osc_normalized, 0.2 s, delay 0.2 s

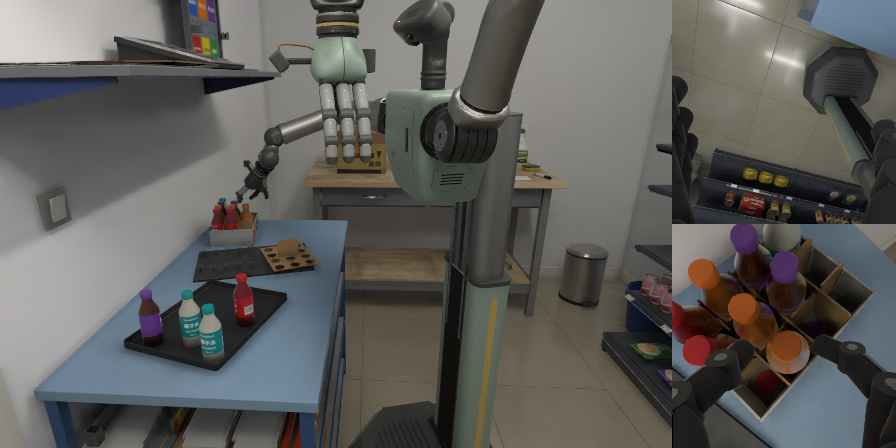R 567 -634 177, 42 -49 -76, -76 -65 0, 42, tips 0 -31 145, 23 90 138, 0 29 147, -23 92 138. L 385 455 542, 0 0 -100, 0 -100 0, 126, tips 0 76 145, 23 -74 147, 0 -74 147, -23 -74 147. Base. Camera 504 1093 636, -16 -93 -32, -98 18 -1

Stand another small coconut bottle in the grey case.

[0.054, 0.278, 0.010, 0.002, -0.002, 0.138, 0.23, 0.000, 0.000, 0.000, 0.000, 0.007, -0.011, 0.000, 0.000, 0.000, 0.000, 0.000, 0.000, 0.000, 0.000, 0.000, 0.000, 0.000, 0.000, -1.00, 0.000, 0.000, 0.000, 0.000, 0.000, 0.000, 0.000, 0.000, 0.000, 0.000, 0.000, 0.000, 0.000, 0.000, 0.000]
